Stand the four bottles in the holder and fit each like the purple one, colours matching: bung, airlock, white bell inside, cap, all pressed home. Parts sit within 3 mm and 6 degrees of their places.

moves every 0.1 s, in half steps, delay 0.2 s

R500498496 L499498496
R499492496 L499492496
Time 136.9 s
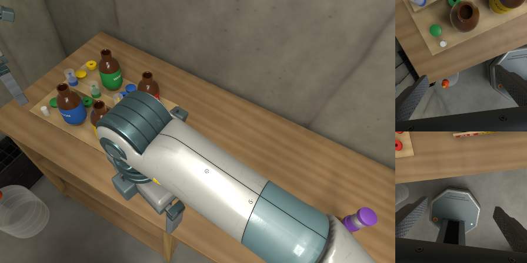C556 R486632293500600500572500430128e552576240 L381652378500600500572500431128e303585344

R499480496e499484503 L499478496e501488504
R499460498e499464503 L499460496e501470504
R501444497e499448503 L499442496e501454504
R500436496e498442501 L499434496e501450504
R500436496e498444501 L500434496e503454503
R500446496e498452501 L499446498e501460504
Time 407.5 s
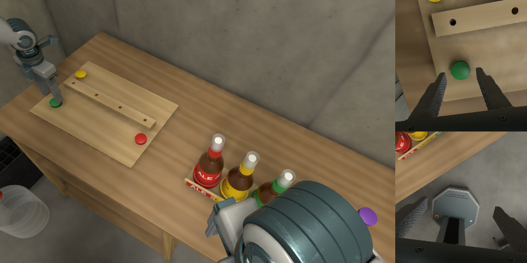C556 R522616259500600500537500407128e560560184 L385698410500600500587500451058e341577360

hold
hold
hold
L500498496
hold
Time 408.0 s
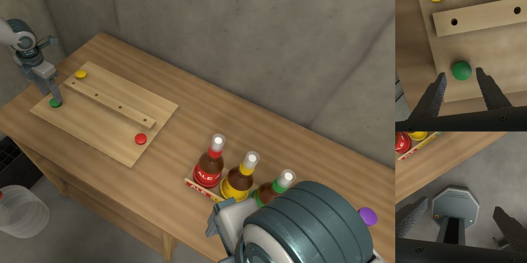C556 R522616259500600500537500407128e560560184 L385699410500600500587500451058e341577360

hold
L501496497
hold
hold
L499498496
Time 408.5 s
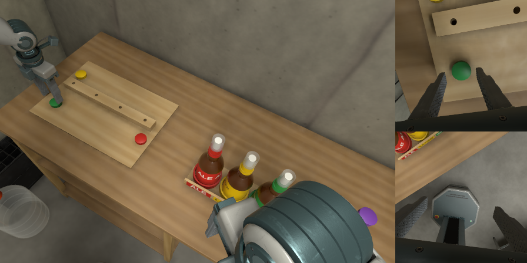C556 R522616259500600500537500407128e560560184 L385699410500600500587500451058e341577360

L499506496
L499522496
L499534498
L499542498
L499534498
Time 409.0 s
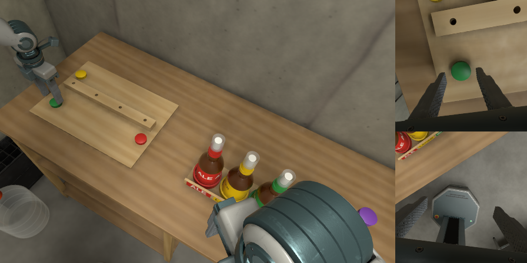C556 R522616259500600500537500407128e560560184 L385700410500600500587500451058e341578361

L499522498500500500500
hold
hold
hold
L499498498500500500460
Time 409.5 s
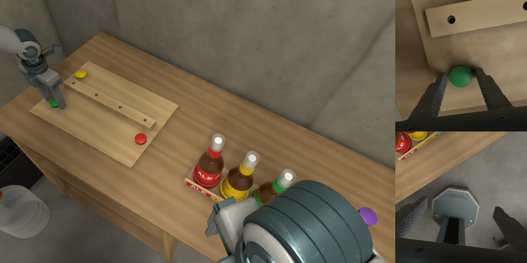C556 R522616259500600500537500407128e560560184 L385707410500600500587500451058e344580364

L499498498500500500460
L499498498500500500460
L499498498500500500490
L499496498500500500490
L499482498500500500490
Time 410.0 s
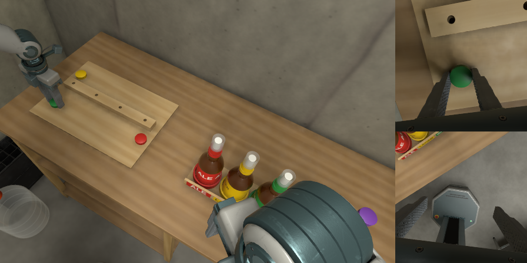C556 R522616259500600500537500407128e560560184 L385707410500600500587500451041e345580364

L499466498e484492485
L497448497e477488479
L499438496e476486477
L499442496
L499454498
